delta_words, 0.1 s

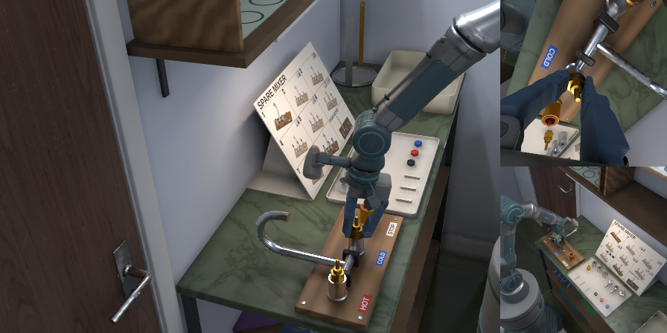R 158 838 1001, -15 99 2, -98 -15 13, 24. Base. Camera 924, -4 55 84, 100 8 0

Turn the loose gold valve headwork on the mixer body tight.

R left 1 up 1 away 3 cw 7 close 24 B500500500
